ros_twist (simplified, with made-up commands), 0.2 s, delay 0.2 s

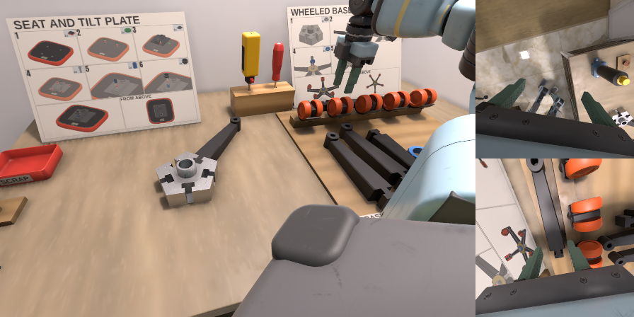R 360 -761 97, 1 0 -100, -76 65 0, 48. L 502 265 275, 0 -1 -100, 44 -90 1, 110. Base. Head -52 40. Camera 206 -67 362, 47 -60 -65, -79 -62 0

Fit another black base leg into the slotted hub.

right_twist: {linear: {x: 0.000, y: -0.001, z: -0.085}, angular: {x: 0.00, y: 0.00, z: 0.00}}
right_gripper: {position: 0.048}
left_twist: {linear: {x: 0.000, y: 0.000, z: 0.000}, angular: {x: 0.00, y: 0.00, z: 0.00}}
left_gripper: {position: 0.110}
cmd_vel: {linear: {x: 0.000, y: 0.000}, angular: {z: 0.00}}
head: {pan: 0.00, tilt: 0.00}
